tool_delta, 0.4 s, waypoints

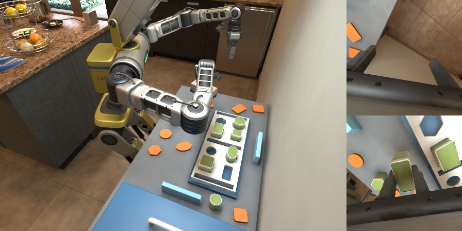R 131 639 756, 0 100 1, 75 1 -66, 31. L 313 535 1106, 0 100 0, 4 0 100, 110. Base. Camera 767, 0 68 74, 100 0 0

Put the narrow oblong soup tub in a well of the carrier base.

R417623496500499481490 L500500500 B500500500
